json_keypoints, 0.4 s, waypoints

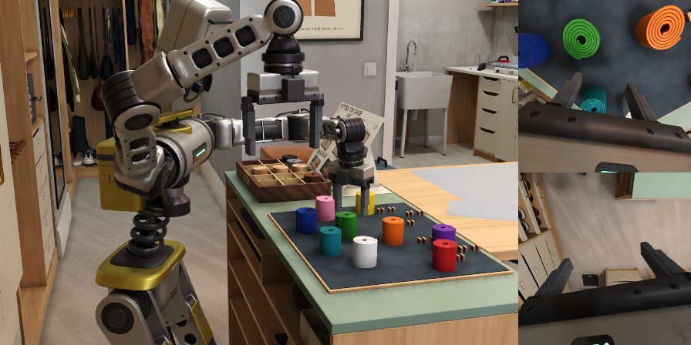R 378 -413 391, 0 0 -100, 81 59 0, 110. L 474 138 112, 3 6 -100, 85 -53 -1, 70. Base. Camera 532 -1431 602, -18 95 -24, 98 19 -1
{"right": {"points": [378.1, -413.2, 510.6, 325.7, -451.3, 390.5, 430.9, -374.9, 390.7]}, "left": {"points": [470.6, 131.0, 232.0, 511.8, 114.0, 111.9, 435.5, 161.5, 112.6]}, "base": [0.0, 0.0, 0.000]}

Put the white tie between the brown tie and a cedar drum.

{"right": {"points": [378.2, -413.4, 510.5, 325.7, -451.3, 390.4, 430.9, -374.9, 390.7]}, "left": {"points": [517.2, 15.1, 227.5, 554.0, -9.9, 107.4, 478.9, 39.5, 107.7]}}
